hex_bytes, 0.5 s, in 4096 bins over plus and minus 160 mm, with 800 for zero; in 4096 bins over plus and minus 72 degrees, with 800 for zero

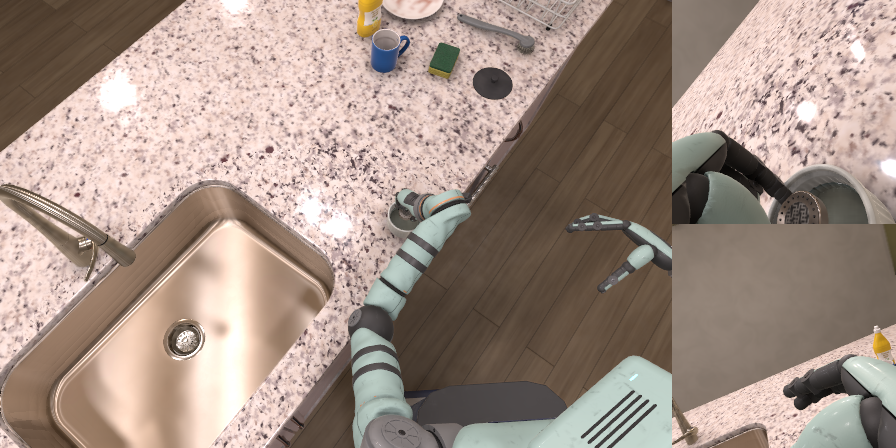R 388 736 268, -89 38 -26, -31 -8 95, 81, tips 13 -10 103, 18 89 104, 3 90 105. L 174 1128 525, 0 100 0, 71 0 -71, 19, tips 12 -17 104, 12 -60 105, 5 -38 53. Camera 1190, 0 92 40, 100 0 0

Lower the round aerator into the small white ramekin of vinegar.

8008008008008008000008008008008008008008008008008007FB9278017FB80EF5A800800800800800800800800800
